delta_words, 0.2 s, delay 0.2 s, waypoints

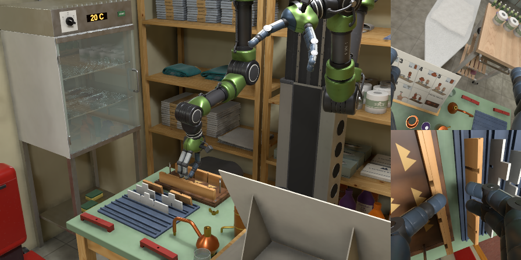R -41 747 1492, -22 94 -24, -57 -33 -75, 22, tips 0 -20 145, 12 19 147, -12 19 147. L 201 215 1061, -47 59 -66, -88 -28 38, 126, tips 0 75 145, 12 -74 147, -12 -74 147. Base. Camera 1626, -1 36 93, 100 2 0

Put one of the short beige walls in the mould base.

R left 24 down 28 near 50 tipaway 7 cw 1 tipright 7 close 1t500500500i500500500m500500500 L left 2 down 2 near 2 tipaway 1i500500500m500500500 B499500500
